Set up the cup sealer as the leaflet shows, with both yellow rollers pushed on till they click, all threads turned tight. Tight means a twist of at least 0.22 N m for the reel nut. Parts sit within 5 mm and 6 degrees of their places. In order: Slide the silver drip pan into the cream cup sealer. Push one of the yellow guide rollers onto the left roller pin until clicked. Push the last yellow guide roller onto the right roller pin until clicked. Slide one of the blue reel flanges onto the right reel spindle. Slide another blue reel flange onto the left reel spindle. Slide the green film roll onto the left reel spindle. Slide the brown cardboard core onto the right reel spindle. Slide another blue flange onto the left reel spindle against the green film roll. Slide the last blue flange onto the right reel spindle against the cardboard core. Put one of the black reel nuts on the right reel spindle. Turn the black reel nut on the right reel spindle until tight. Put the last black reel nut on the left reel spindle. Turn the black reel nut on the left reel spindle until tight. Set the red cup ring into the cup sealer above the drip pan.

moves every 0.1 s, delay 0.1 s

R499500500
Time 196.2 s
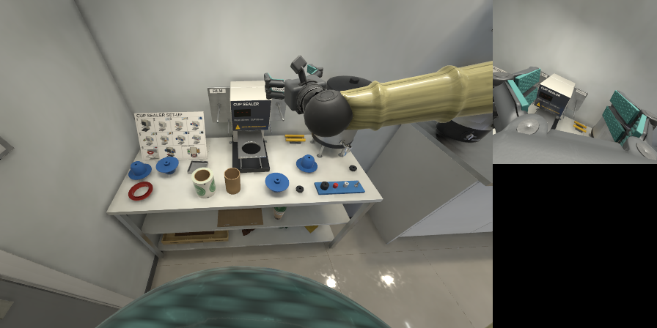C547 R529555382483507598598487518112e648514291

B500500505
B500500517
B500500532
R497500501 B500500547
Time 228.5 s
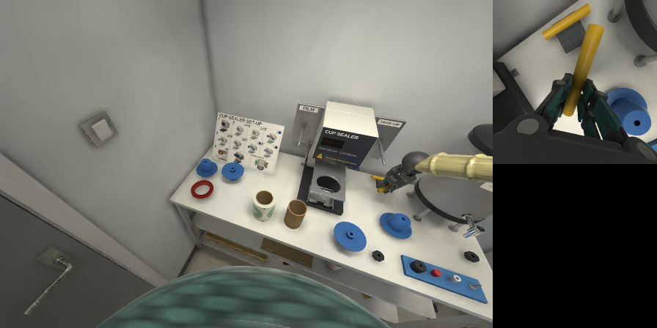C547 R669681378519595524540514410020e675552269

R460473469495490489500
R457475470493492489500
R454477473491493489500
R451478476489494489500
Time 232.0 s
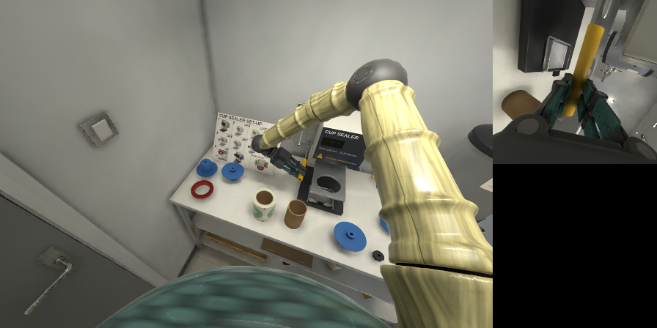C547 R564665391582548468545412483020e574548352

R503498503500499500500
R504498503
R503498504
R502499505
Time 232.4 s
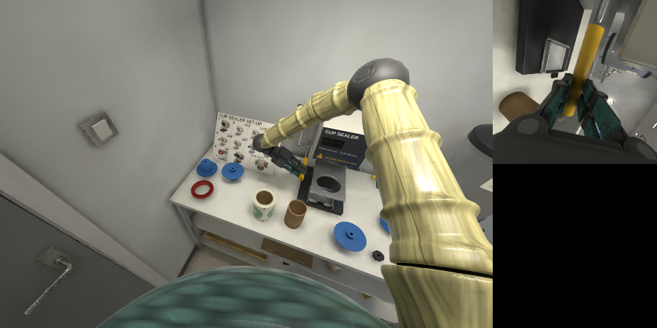C547 R565665392582548469545412483020e575548352

R502500505
R502500505
R502499505501500500500
R502499505
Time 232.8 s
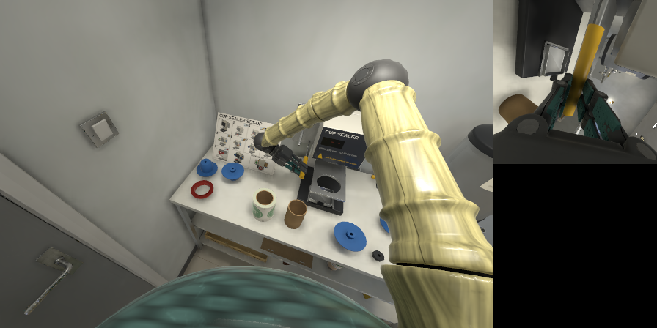C547 R566665395582548469545412483020e575548352

R502499504
hold
R500500500
hold
hold
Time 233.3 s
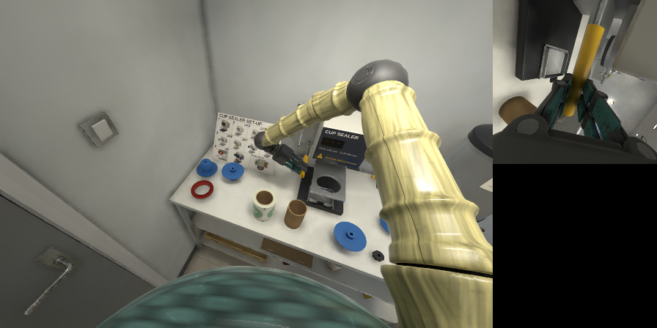C547 R566665396582549469545413483020e575549352

R503499508
R506499517
R509500524
R510500528500500499500
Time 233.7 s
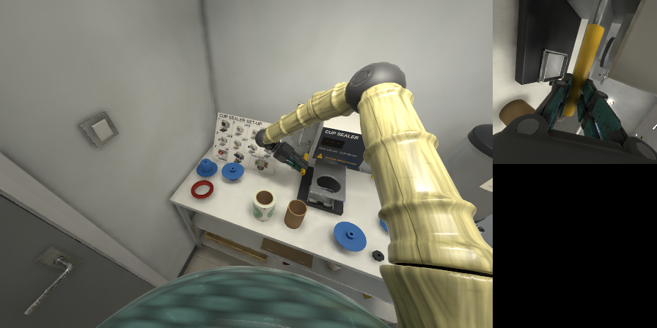C547 R569664402582549469545413483020e574551353

R511500530
R511500529
R508500524
R506499517500499500513
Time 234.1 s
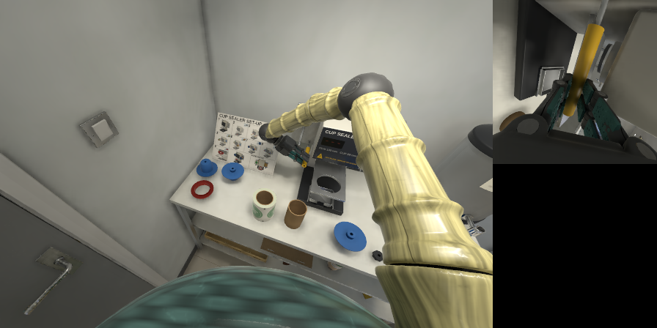C547 R573665415582548468545412483020e572558355

R503499508
hold
hold
R499500500501499500500
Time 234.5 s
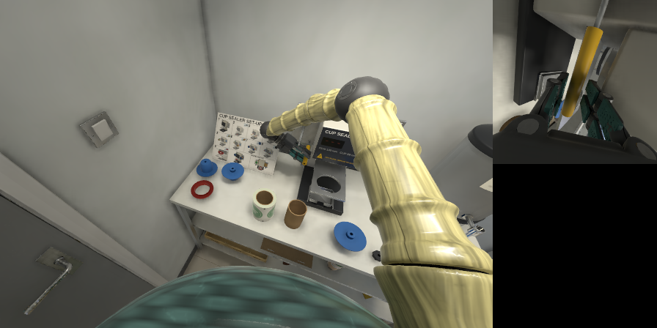C547 R574664417582548469545412483033e572558355

R498500499504493499500
R497499497507487498500
R496497496508485497500
R496497497508485497500
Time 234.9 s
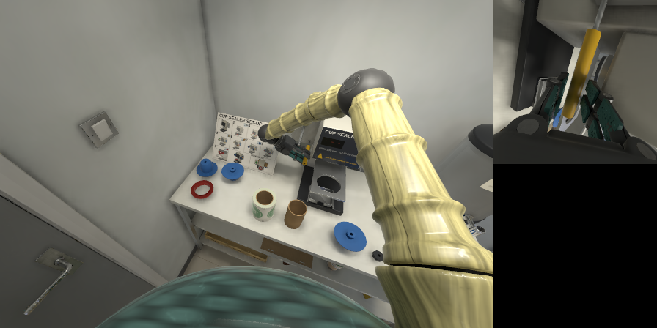C547 R573664416587548486545412483033e571551354

R496498497508484497500
R497499497508484497500
R497498496508484498500
R496498496508485498500
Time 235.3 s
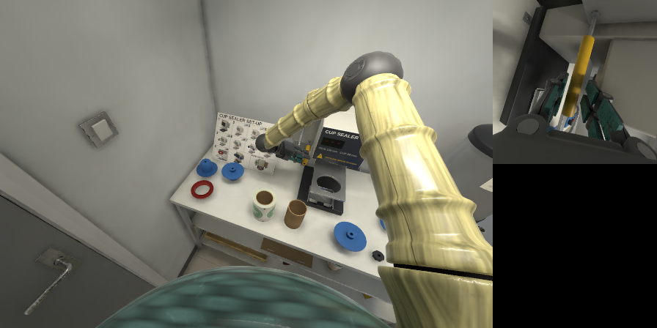C547 R572664415589544514546413483033e569543351

R496499496508485497500
R496499496508484497500
R497499496508485497500
R497499495509485497500
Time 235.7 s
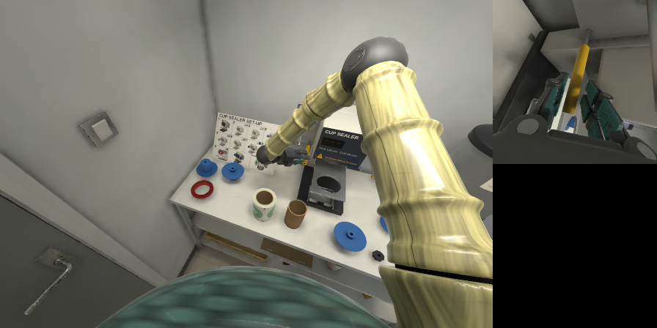C547 R570663413583535543546413483033e566537350

R498499495509484497500
R498499496508485498500
R498500497504492499500
hold
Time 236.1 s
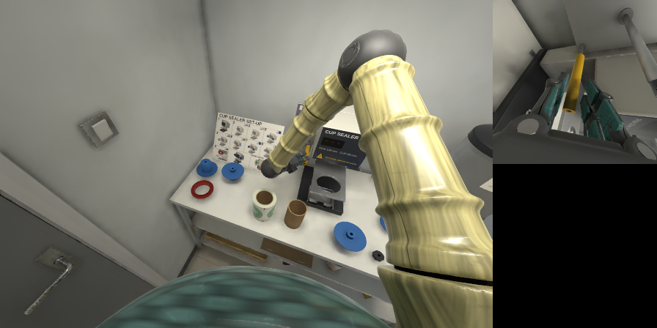C547 R569663411575529559547413483033e563535350

R500500500500500500500
R500500500500500500466
hold
hold
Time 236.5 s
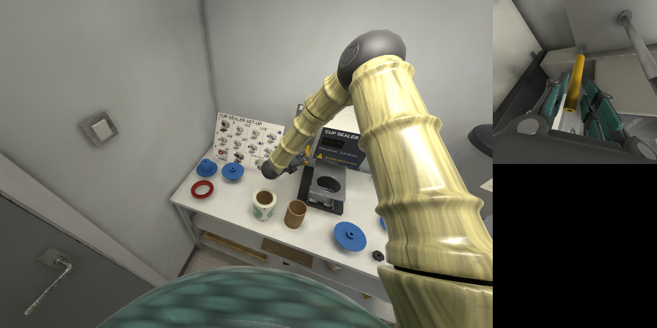C547 R569663411575529559547413483020e563535350

hold
hold
hold
R503500507
R505500513
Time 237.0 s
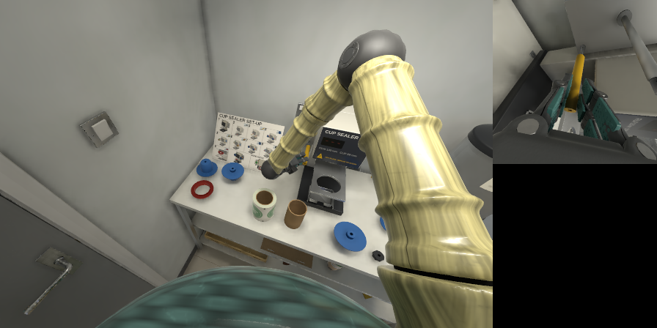C547 R570663413575529559547413483020e564535350

R506501516
R506501516
R505501514
R504501511
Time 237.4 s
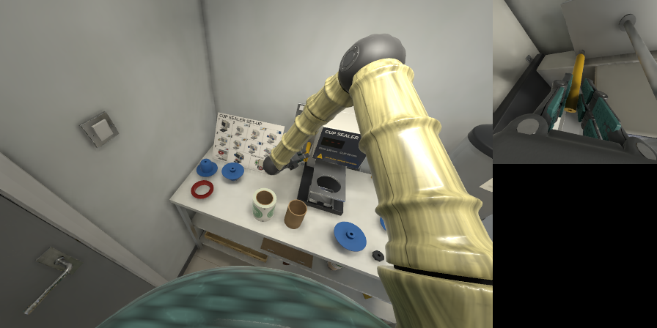C547 R573663419575529559546413483020e565537350

R503501510
R503501510
R503501509
R504501511501499500500
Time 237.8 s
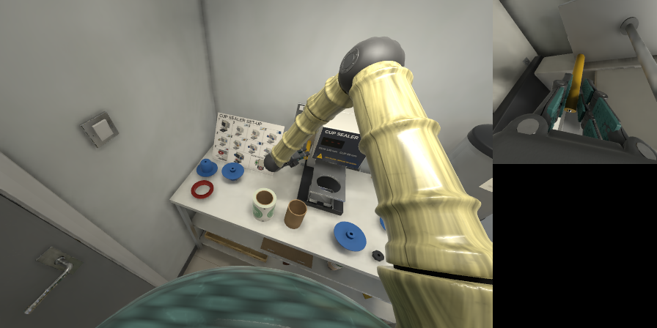C547 R574663422576529558546413483020e565538351

hold
hold
R504501510
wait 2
R503501507
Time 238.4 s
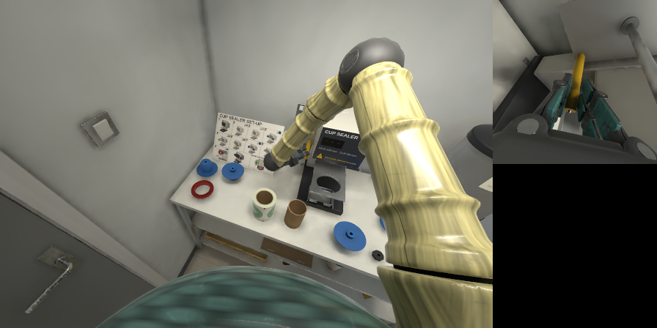C547 R574663423576529558546413483020e566538351

R502501504
R500501501
R499501499
R499501499
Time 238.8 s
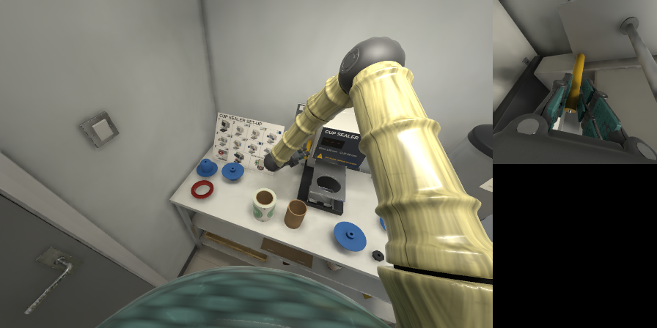C547 R574663422576528559546413483020e565538350

hold
R499501499
hold
R500500500500500500500
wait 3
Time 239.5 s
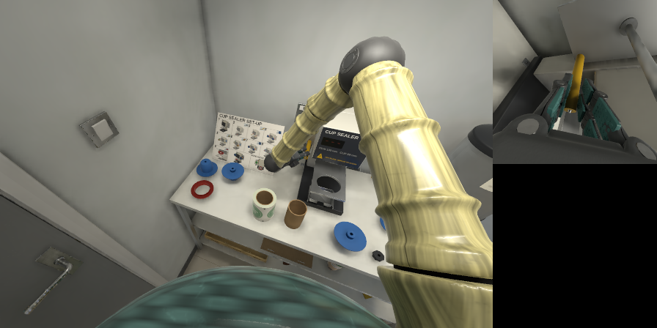C547 R574663422576528559546413483020e565538350

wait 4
R500500500500500500515
hold
R499501499
R499501498500499501500
R499500499
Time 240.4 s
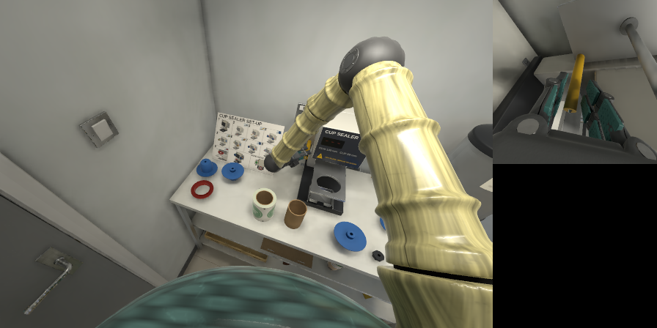C547 R573664422575528559546413483035e565538350

hold
hold
hold
hold
R499499498
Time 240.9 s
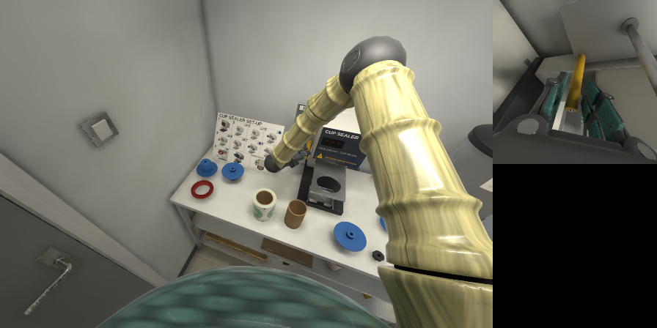C547 R573663421575529560547413483035e566538350

R493497494
R486494489
R479492483501501501500
R477491476502501503500
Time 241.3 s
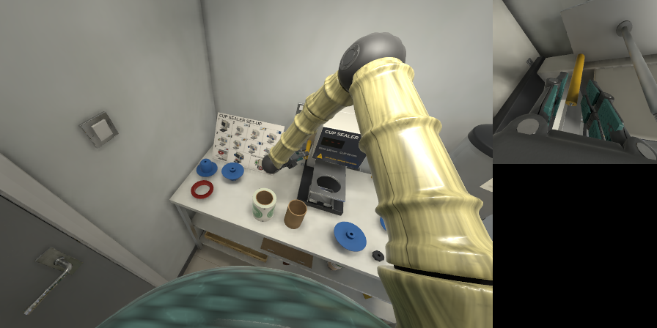C547 R568661417575529560547414482035e563535349

R484491466504503509500
R494491457507506515500
R511492455508507519500
R525494457508507520500
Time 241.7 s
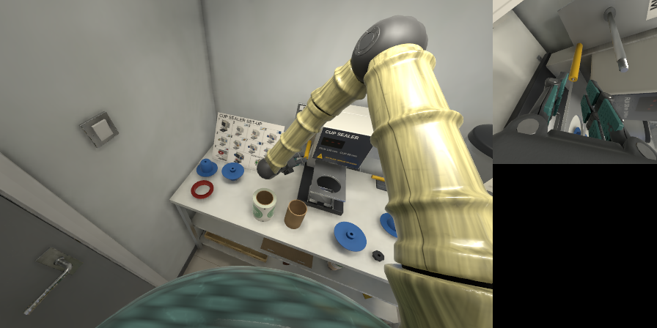C547 R567657397571540558564430470035e573527345

R535496462507508520500
R542498466507508519500e565487475
R546500469506509518500e566491471
R547501472506509517500
